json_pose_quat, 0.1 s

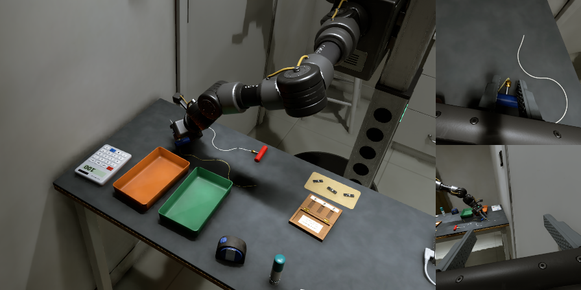R 505 -105 316, 19 98 -7, 98 -18 13, 110. L 395 602 25, 53 -25 -81, -44 -90 0, 28. Camera -193 1435 909, 36 -65 -67, -85 -52 6
{"right": {"position": [0.505, -0.105, 0.316], "rotation": [0.400, -0.533, -0.501, -0.552], "gripper": 0.110}, "left": {"position": [0.395, 0.602, 0.025], "rotation": [0.067, 0.928, -0.213, 0.298], "gripper": 0.028}}

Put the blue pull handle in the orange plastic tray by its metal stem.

{"right": {"position": [0.504, -0.105, 0.317]}, "left": {"position": [0.396, 0.602, 0.018], "rotation": [0.067, 0.928, -0.214, 0.299]}}
